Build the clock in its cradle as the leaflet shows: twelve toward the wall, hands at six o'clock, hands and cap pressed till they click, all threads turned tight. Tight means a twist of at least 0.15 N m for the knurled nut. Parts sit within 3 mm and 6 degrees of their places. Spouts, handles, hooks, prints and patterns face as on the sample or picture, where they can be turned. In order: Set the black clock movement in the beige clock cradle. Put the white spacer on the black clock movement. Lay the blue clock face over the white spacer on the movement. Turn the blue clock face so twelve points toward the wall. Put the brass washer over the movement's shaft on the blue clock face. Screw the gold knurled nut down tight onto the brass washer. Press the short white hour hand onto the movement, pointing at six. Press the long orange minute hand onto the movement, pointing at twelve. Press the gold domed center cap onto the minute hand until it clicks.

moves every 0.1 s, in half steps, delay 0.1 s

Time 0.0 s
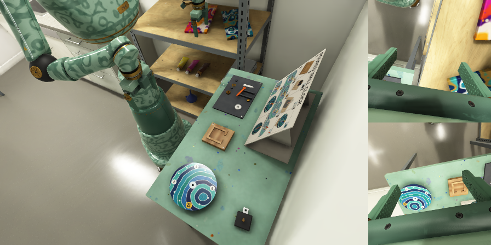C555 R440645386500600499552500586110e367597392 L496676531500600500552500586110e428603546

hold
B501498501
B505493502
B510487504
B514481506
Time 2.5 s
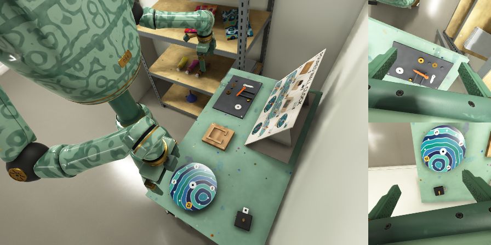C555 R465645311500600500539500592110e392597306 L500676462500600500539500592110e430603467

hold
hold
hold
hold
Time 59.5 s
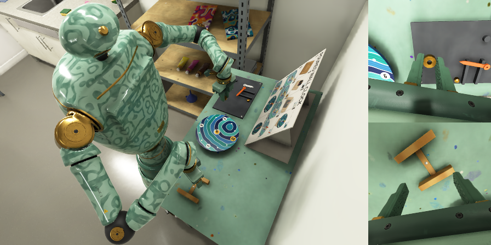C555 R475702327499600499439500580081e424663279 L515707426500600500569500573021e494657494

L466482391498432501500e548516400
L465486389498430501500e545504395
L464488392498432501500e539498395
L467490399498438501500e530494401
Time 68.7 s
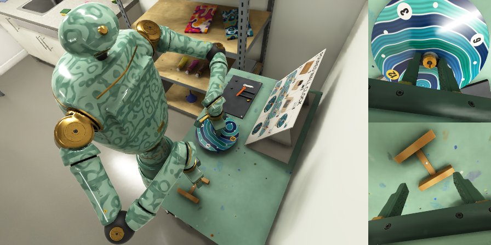C555 R475702327499600500439500580081e424663279 L502712384500600500465500594022e510658456

hold
hold
hold
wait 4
L501498502500524500500
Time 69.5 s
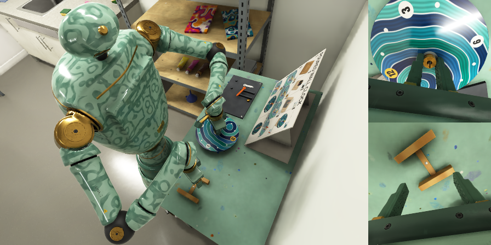C555 R475702327499600500439500580081e424663279 L502712384500600500464500593022e510658456

L501498502500554500500e494510502
L499498503500582500500
L498498501500604500500
L500498500502612499500e495510498
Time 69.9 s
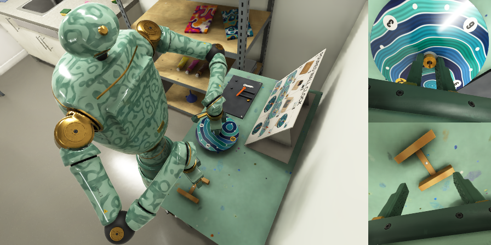C555 R475702327499600500439500580081e424663279 L502712384500600499511501599022e510659456

L500498500502614499500
L501498502500614500500
L499498503500614500500e492512501
L499498503501614497500
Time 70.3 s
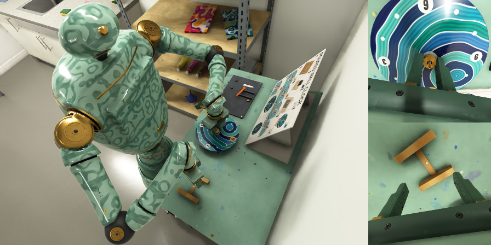C555 R475702327499600500439500580081e424663279 L502712384499600499583501555022e508661456

L501498502501616497500
L500498500502614499500e492512497
L500498500502616499500
L501498502499614498500
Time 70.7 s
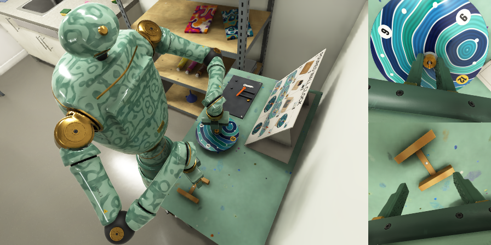C555 R475702327499600500439500580081e424663279 L502712384500600500595500470022e506664456

L501498502499614498500e491514499
L500498500502614499500
L500498500502616499500e490512496
L501498502499614498500
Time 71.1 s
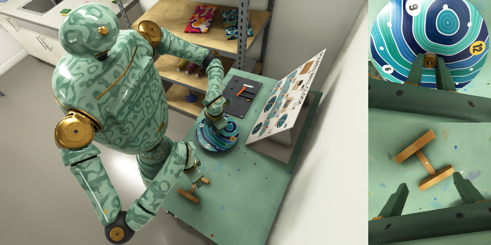C555 R475702327499600500439500580081e424663279 L502712384499600500538500407022e505667456

L499498503499614498500
L498498501502614499500e491514495
L500498500502616499500
L500498500500614500500
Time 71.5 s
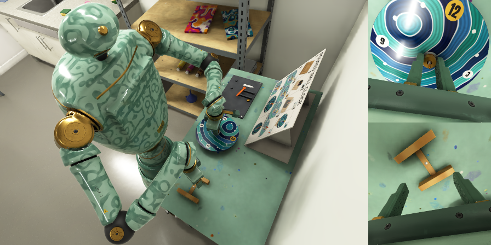C555 R475702327499600500439500580081e424663279 L502712384500600500453500412022e502670455

L500498500499614498500e487514499
L498498501499614498500
L498498501500614500500e488514496
L498498501502614499500
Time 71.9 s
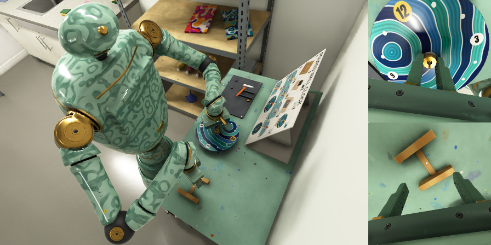C555 R475702327499600500439500580081e424663279 L502712384500600499402500480022e500673455

L498498501502610499500e487514495
L498498501500590500500
L501498502500564500500
L500498500500534500500
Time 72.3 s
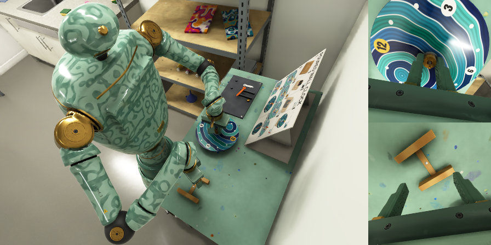C555 R475702327499600500439500580081e424663279 L502712384500600500415500552022e497676453

hold
hold
L499498503500500500511
hold
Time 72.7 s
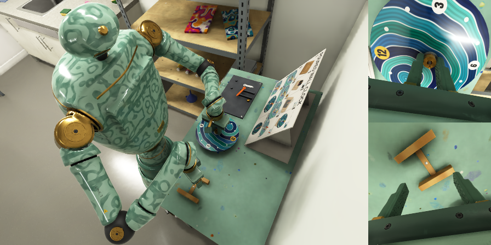C555 R475702327499600500439500580081e424663279 L502712384500600500420500560022e496676453

hold
hold
L499500498500496500500
L499498498500474500500
L500498500500448500500e504496500
